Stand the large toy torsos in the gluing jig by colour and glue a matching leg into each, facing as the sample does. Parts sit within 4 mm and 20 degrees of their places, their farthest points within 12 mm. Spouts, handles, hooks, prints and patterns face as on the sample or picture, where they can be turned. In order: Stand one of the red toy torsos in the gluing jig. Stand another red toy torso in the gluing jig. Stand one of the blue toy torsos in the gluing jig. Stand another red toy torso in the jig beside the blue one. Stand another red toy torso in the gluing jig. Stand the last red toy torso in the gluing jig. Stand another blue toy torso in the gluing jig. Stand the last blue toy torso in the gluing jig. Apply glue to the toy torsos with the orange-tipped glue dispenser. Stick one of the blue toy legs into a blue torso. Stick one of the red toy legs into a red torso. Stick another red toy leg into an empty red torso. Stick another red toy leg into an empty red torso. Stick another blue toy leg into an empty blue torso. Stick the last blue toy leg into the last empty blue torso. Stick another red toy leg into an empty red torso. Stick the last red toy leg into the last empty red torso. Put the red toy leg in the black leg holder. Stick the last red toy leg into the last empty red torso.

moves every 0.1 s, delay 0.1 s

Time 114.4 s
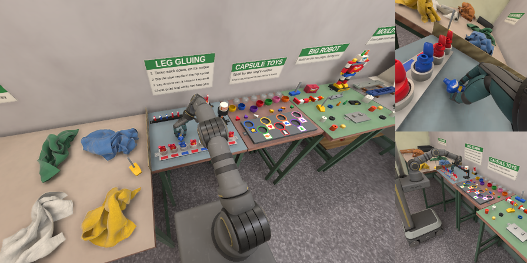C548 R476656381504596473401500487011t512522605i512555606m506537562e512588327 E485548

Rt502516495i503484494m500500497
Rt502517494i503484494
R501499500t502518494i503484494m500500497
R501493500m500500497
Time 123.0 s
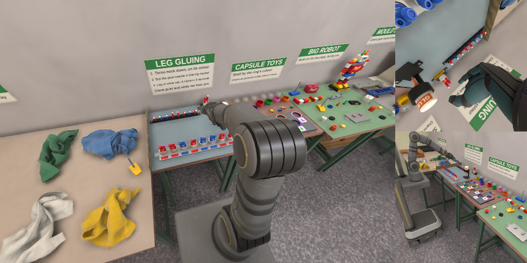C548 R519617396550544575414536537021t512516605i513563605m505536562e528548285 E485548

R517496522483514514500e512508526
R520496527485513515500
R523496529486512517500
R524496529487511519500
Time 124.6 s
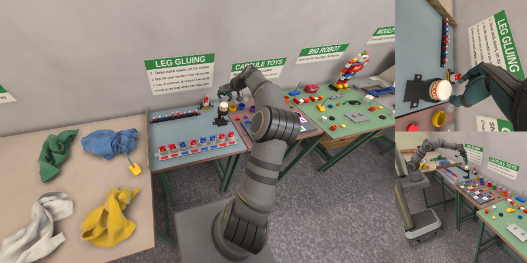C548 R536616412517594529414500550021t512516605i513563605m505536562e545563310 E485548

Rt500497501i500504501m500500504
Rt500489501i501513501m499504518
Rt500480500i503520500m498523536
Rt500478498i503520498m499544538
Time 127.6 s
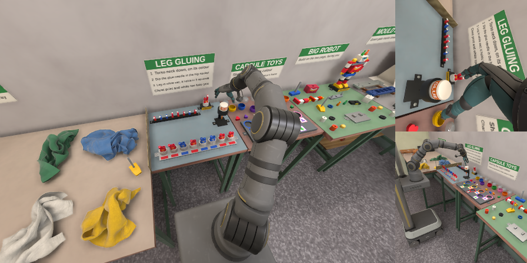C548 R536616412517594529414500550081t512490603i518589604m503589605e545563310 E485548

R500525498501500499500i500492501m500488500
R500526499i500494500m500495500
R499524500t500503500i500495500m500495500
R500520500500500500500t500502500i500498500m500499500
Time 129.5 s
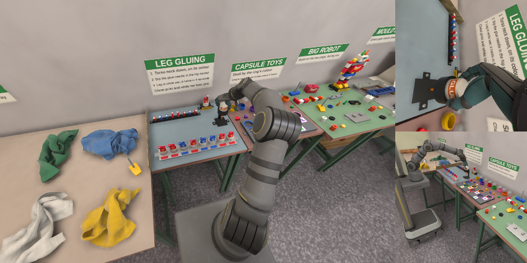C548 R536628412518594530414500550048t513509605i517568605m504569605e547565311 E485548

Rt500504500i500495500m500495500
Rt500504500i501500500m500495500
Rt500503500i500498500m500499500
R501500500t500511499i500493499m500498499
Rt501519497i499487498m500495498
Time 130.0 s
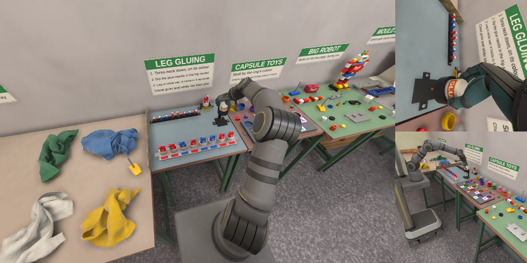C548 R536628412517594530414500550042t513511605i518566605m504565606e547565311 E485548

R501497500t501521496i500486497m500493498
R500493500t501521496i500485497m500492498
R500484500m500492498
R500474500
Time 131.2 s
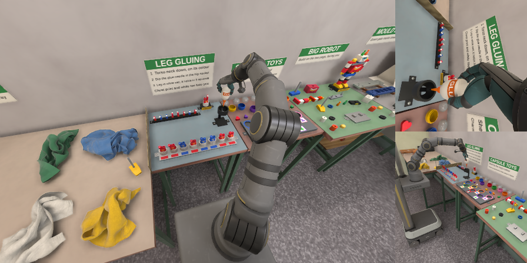C548 R534604410518594530414500550039t512512605i518564605m503564605e543561308 E485548

R462498473
R453499465
R448500461
R445500459
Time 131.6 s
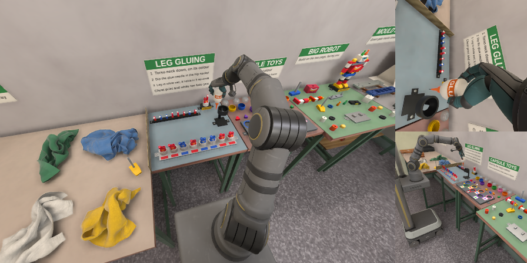C548 R523603402518594530414500550039t513513604i518564605m503564605e539555301 E485548

R444500458
R444500458
R444500458
R444500459
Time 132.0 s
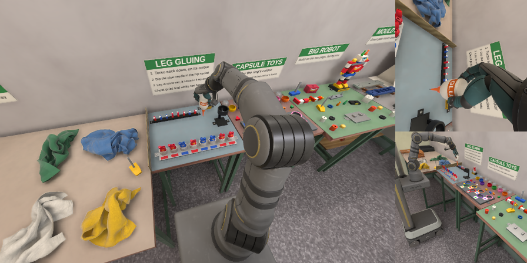C548 R505603389518594530414500551039t514513604i518564605m503564605e533549289 E485548

R444500459
R444500459
R444499459
R444499458
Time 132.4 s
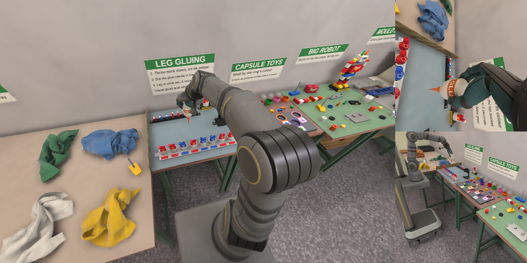C548 R486604376518594530414500551039t514513604i518564605m503564605e528547279 E485548

R444500459
R445500460
R451500464
R459501470
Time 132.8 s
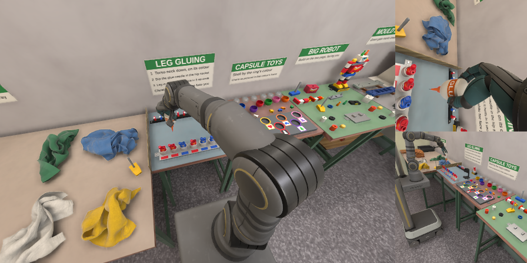C548 R468604362518594530414500550039t514513604i518564605m503564605e525546273 E485548

R470507478t501521496i499485497m501493499
R482516487499499501500
R491522493
R496522498
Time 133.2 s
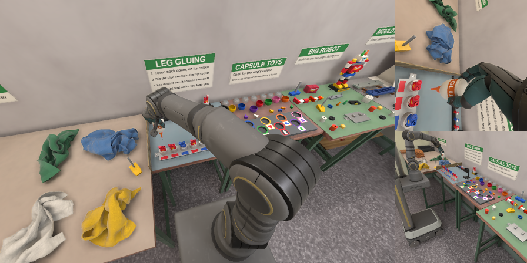C548 R459606355518594530413500550039t513512604i518564605m504564605e524546272 E485548

R499516500
R500509500
hold
hold
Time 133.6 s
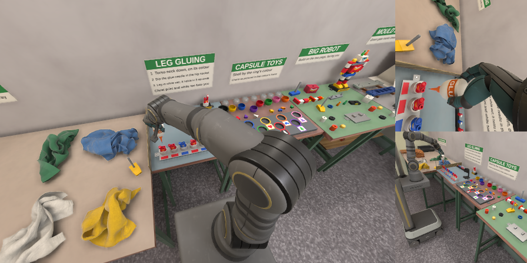C548 R458612355517594529413500550039t513512604i518564605m504564605e524546274 E485548

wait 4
R501499502
hold
hold
R501500501
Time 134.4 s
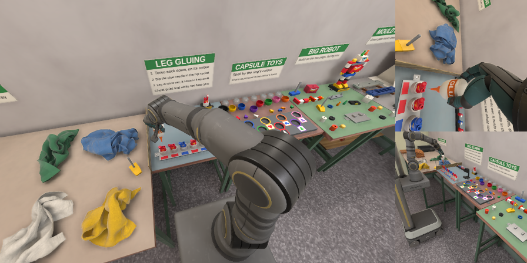C548 R458612355517594529413500550039t513512604i518564605m504564605e524546274 E485548

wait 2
R503508501
R504516501
R504518501
R502516501
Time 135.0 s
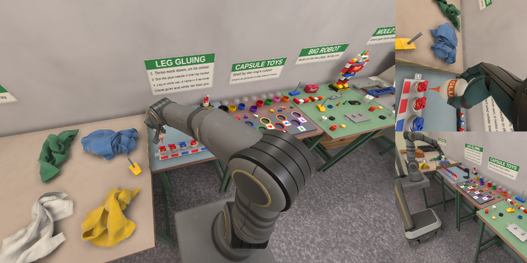C548 R459616355517594529413500550039t513512604i518564605m504564605e524546275 E485548

R501512500
R501509500
R501506500
R501502501
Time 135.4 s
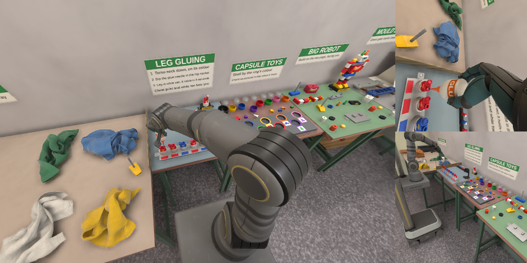C548 R459619355517594529413500550039t513512604i518564605m504564605e524547276 E485548

R500496501
R501489501
R503484501
R507481502
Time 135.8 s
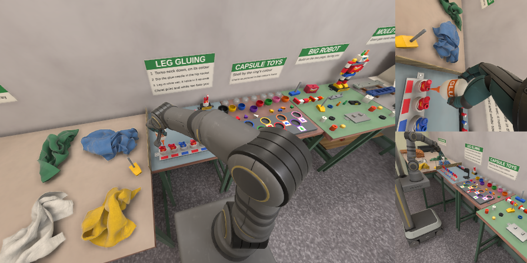C548 R459617355517594529413500550039t513512604i518564605m504564605e524547276 E485548

R514483504501501500500
R521488507
R526495508
R528502509
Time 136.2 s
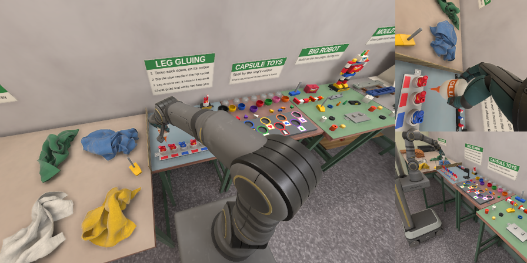C548 R464613356517594530414500550039t513512604i518564605m504564605e525546272 E485548

R522508506
R514512504
R507512502
R503512501
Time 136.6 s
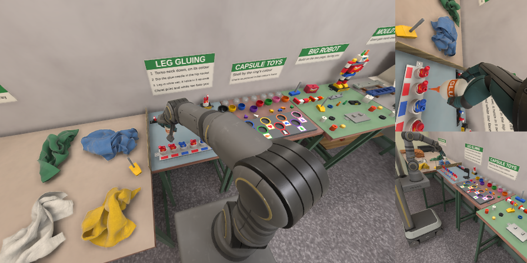C548 R470616358517594530414500550039t513512604i518564605m504564605e525546270 E485548

R501510501
R500509500
R500506501t500521496
R501502501
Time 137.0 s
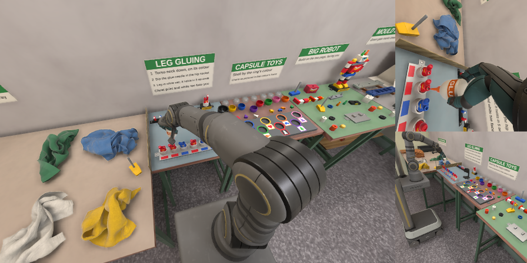C548 R470619358517594530414500550039t513512604i518564605m504564605e525546271 E485548

R501496501
R501490500
R503484501
R507481502
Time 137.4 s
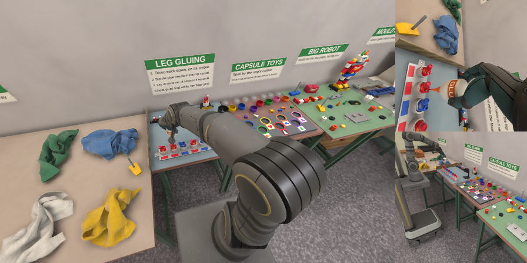C548 R470617358517594530414500550040t512512604i518564605m504564605e525546271 E485548

R516483505
R523488507
R529496509
R531503509
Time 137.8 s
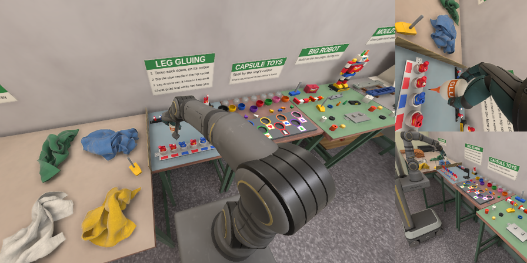C548 R475612360517594530414500550040t512512604i518564605m504564605e526546268 E485548

R524508507t503522496i499486497m500492498
R516512504
R507513502
R503512501
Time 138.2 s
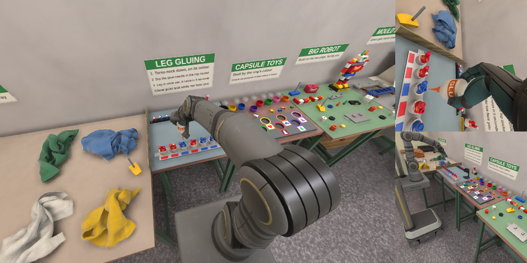C548 R482615362517594530414500550039t513512604i517564605m504564605e527546268 E485548

R501510501
R501509501
hold
hold
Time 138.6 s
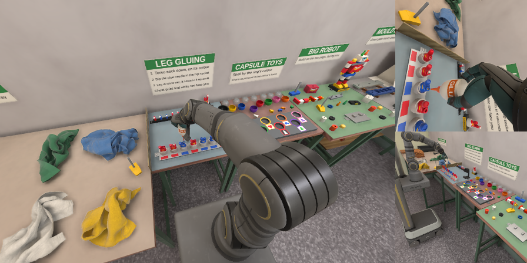C548 R483619362517594530414500550039t513512604i517564605m504564605e527546269 E485548

R500496500
R501490501
R503484501
R508481503
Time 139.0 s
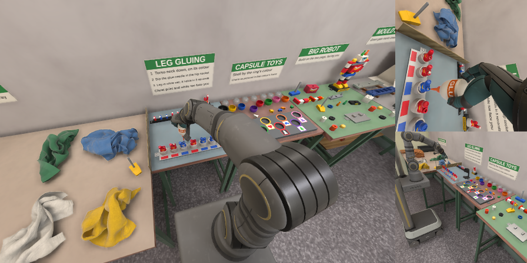C548 R483617362517594530414500550039t513512604i517564605m504564605e527546269 E485548

R517483505
R526488507
R533495509
R535500510
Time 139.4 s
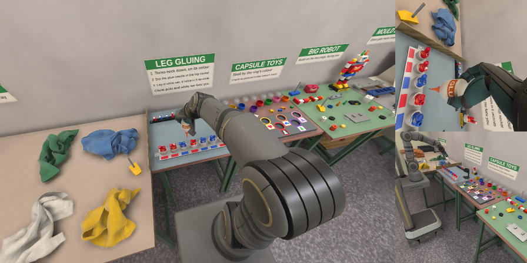C548 R488613363517594530414500550039t513512604i517564605m504564605e527546267 E485548

R527502508
hold
hold
hold
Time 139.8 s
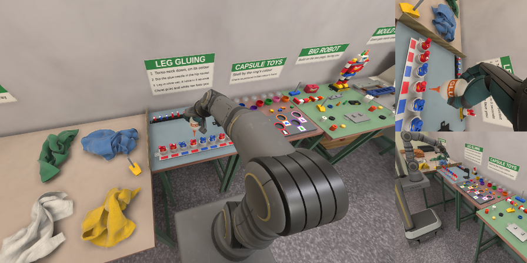C548 R496613365517594530414500550039t513512604i517564605m504564605e528546267 E485548

hold
R501506499
R502512498
R502514498
R501513500
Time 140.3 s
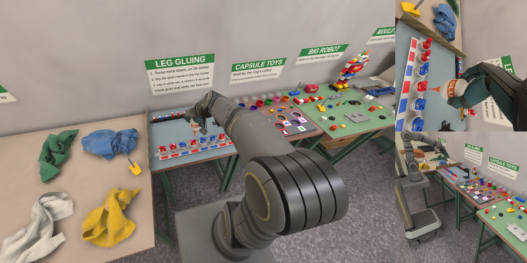C548 R496614365517594530414500550039t513512604i517564605m504564605e528546267 E485548

R501511500
R500509501
R500506500
R500502500
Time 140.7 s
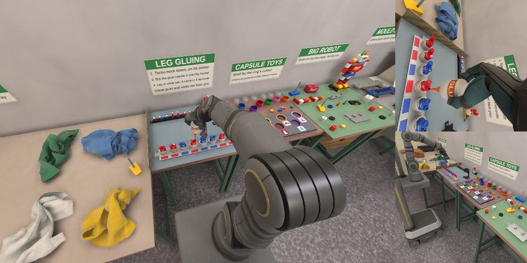C548 R497618365517594530414500550039t513512604i517564605m504564605e528546268 E485548

R501496500
R501490501t501522496
R503484502
R507482502
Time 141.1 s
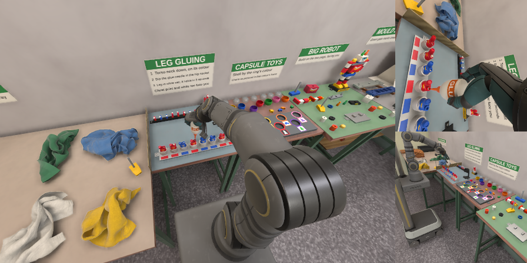C548 R497618365517594530414500550039t513512605i517564605m504564605e528546268 E485548

R516484505
R524489506
R529496508
R531502509
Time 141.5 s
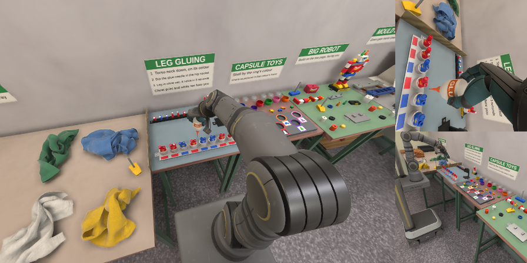C548 R501613366517594530414500550039t513512605i517564605m504564605e528546267 E485548

R524508507
R515511504
R507511502
R503509501
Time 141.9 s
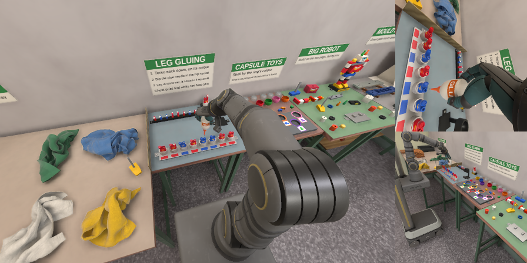C548 R509615368517594530414500550039t513512605i517564605m504564605e529546269 E485548

R501507501
R500506501
R500507500
R500507500
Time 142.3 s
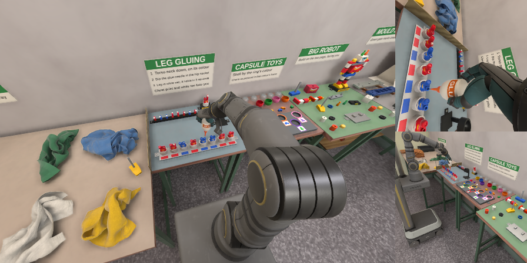C548 R509618368517594530414500551039t513512605i517564605m504564605e529546270 E485548

hold
hold
R501496501
R501490501
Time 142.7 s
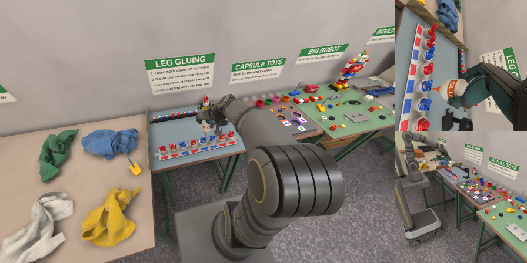C548 R509619368517594530414500550039t513512605i517564605m504564605e529546270 E485548

R504484502
R507481502
R515484504
R523488506
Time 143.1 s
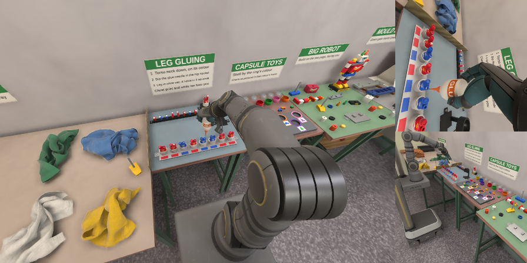C548 R510615368517594530414500550039t513512605i517564605m504564605e529546269 E485548

R530496508
R531502509
R524508507
R515511505
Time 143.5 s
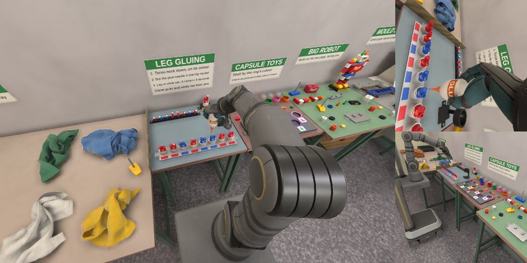C548 R518613370517594530414500550039t513512605i517564605m504564605e530546271 E485548

R507511502
R503510501
R501508501
R500506501
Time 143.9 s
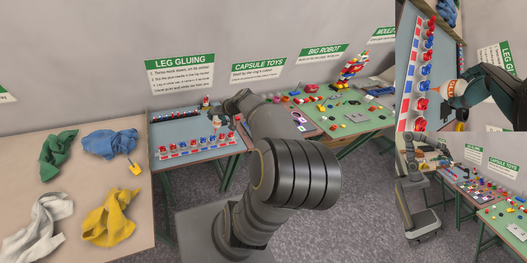C548 R522616371517594530414500550039t513512605i517564605m504564605e530546273 E485548

R500506500
R500506500
R500505500
R500502501
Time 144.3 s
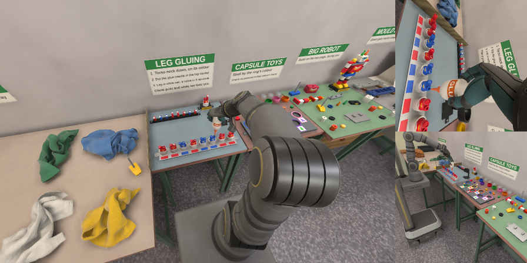C548 R522619371517594530414500550039t513512605i517564605m504564605e531546274 E485548

R500496501
R501490501
R503484501
R507481502
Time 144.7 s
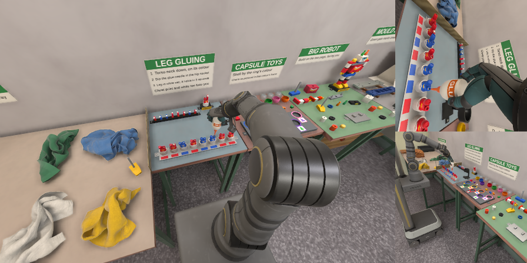C548 R522618371517594530414500550039t513512605i517564605m504564605e530546274 E485548

R515484504
R523488507
R530495509
R532499509t500522496
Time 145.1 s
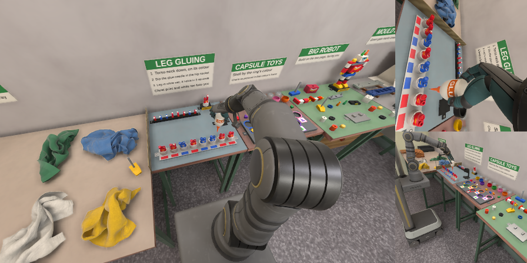C548 R526613372517594530414500550039t513512605i517564605m504564605e531546273 E485548

R525502507
hold
hold
hold
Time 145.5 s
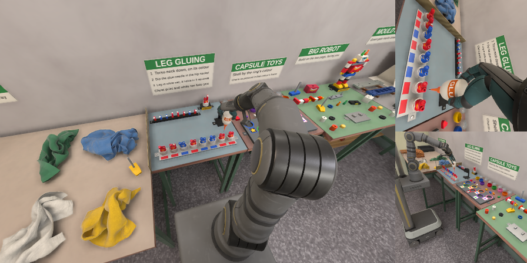C548 R534613374517594530414500550039t512512605i517564605m504564605e532547277 E485548

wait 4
R499500500
Rt503522496i500487498
hold
hold
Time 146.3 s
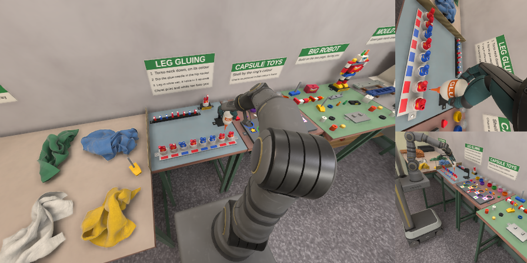C548 R534613374517594530414500550039t512512605i517564605m504564605e532546277 E485548

hold
R500505500
R500510500
R500513500
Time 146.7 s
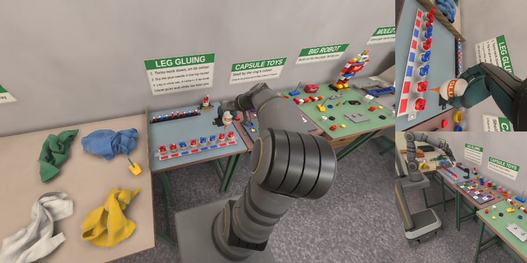C548 R534614374517594530414500550039t513512605i518564605m504564605e532547277 E485548

R500513500
R500511500
R500509500
R500506501
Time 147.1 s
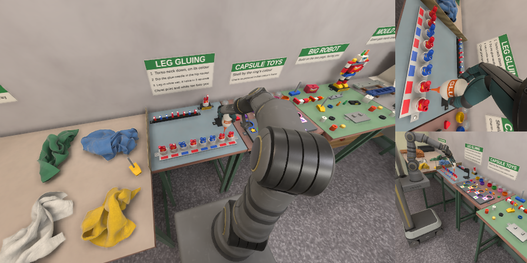C548 R534617374517594530414500550039t513512605i518564605m504564605e532547278 E485548

R500503501
R500496501
R501490500
R503484501
